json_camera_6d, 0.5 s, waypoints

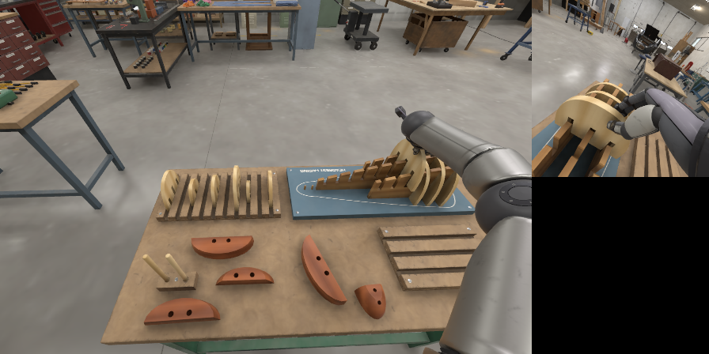R 480 -79 671, 12 35 93, 99 -8 -10, 7, tips 13 29 104, 20 48 106, 5 49 106, -8 36 46. Base. Camera 648, 0 -69 -72
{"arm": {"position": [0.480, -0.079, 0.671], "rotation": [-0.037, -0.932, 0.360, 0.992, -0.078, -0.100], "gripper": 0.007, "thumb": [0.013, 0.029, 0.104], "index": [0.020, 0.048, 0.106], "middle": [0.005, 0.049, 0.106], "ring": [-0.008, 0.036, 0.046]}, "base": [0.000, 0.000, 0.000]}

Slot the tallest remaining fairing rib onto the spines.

{"arm": {"position": [0.480, -0.074, 0.675], "rotation": [-0.002, -0.933, 0.360, 0.995, -0.036, -0.089], "gripper": 0.000, "thumb": [0.017, 0.046, 0.098], "index": [0.018, 0.038, 0.103], "middle": [0.005, 0.041, 0.101], "ring": [-0.008, 0.036, 0.046]}, "base": [0.000, 0.000, 0.000]}
